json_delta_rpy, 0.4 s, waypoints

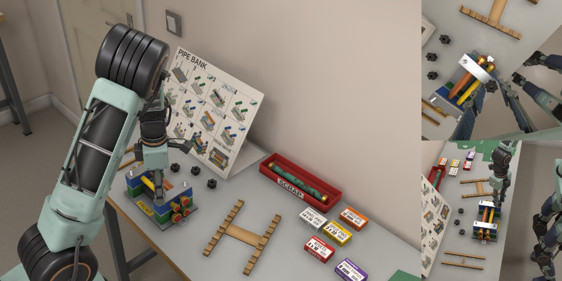R 395 157 125, -1 0 -100, -64 -77 1, 38. Base. Camera -139 -493 974, 59 51 -63, 66 -75 0

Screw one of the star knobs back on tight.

{"arm": {"position": {"x": 0.3, "y": 0.3, "z": 0.1}, "rotation": {"roll": 0.0, "pitch": -0.3, "yaw": 53.4}}, "base": {"forward": 0.0, "left": 0.1, "turn_left": 0.0}}
